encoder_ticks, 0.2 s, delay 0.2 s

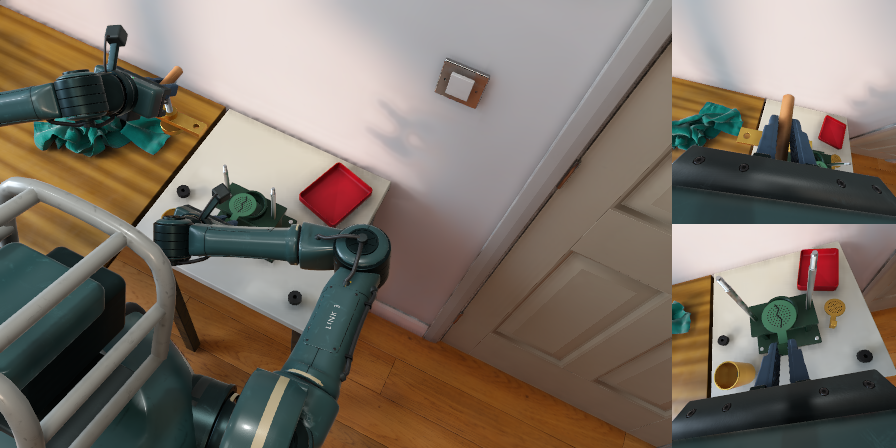R joints 84 9 -99 111 -137 99 111, 441 17 153, 64 -10 -76, -14 -99 1, 13. L joints 97 49 -78 115 -122 77 60, 552 162 362, 77 -11 -63, -14 -99 1, 17. Torso joints 413. Base. Camera -45 -272 1138, 49 8 -87, 30 -95 9
3001,2147,923,3310,494,3170,3307,13,3150,2602,1164,3360,662,2924,2736,17,413,0,0,2048

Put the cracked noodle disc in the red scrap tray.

3132,2176,972,3309,611,3164,3248,0,3155,2600,1166,3359,666,2927,2735,1,410,0,0,2048
